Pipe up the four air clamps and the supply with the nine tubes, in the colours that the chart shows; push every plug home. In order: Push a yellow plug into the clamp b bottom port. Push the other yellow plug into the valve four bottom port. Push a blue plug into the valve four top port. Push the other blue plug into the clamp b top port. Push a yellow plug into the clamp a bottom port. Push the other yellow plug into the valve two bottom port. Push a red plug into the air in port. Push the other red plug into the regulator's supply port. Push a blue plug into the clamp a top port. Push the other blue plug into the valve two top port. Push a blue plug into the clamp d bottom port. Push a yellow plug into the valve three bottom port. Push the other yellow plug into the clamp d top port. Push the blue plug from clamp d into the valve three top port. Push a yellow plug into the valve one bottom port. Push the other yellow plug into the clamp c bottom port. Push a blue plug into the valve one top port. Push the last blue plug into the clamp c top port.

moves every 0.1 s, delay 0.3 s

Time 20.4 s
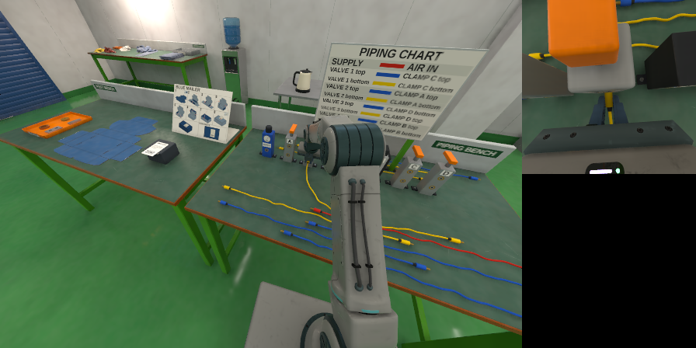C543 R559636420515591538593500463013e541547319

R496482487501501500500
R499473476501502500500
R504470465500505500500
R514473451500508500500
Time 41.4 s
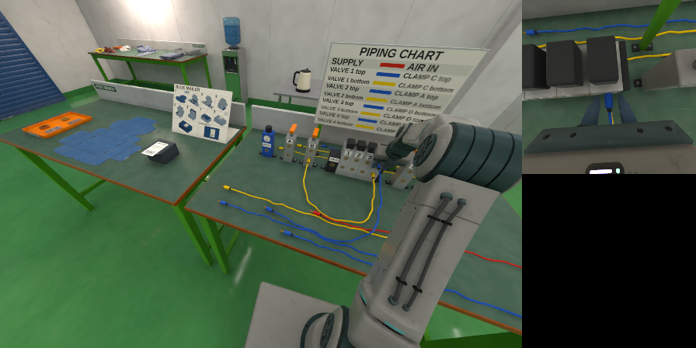C543 R627622392516591539593500463032e574538300

R463473474500493500500
R451479473500489501500
R442488475500485501500
R438495477500482502500
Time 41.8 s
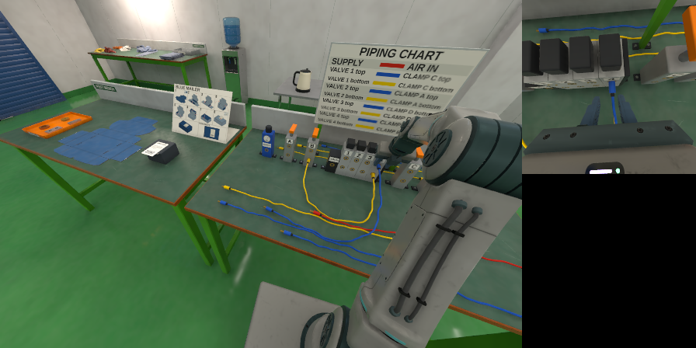C543 R620612385514590540595500467032e568531290

R434503480499480503500
R432508482499478504500
R431511484499476504500
R431511484499476504500
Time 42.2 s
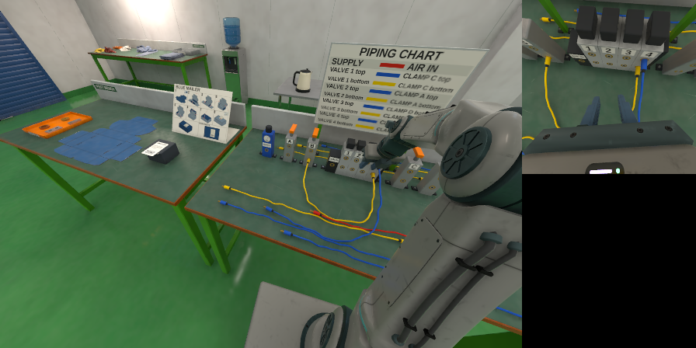C543 R595609375503590543599502490032e559523277

R431510484499476504500
R431511484499476505500
R432510484499476505500
R432511484498476504500
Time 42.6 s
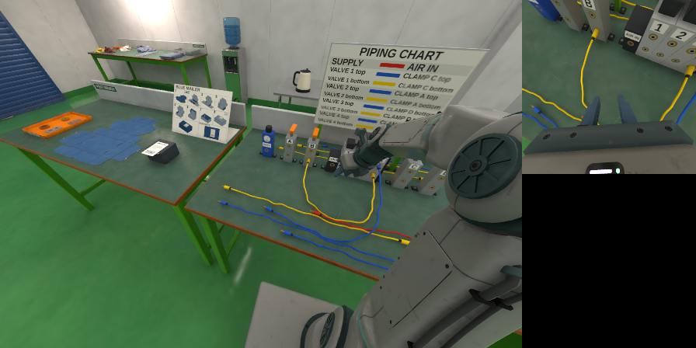C543 R568614369485591540597507522032e554521271

R432511484498477503500
R433513484498477502500
R439517485500477500500
R444522486503478498500
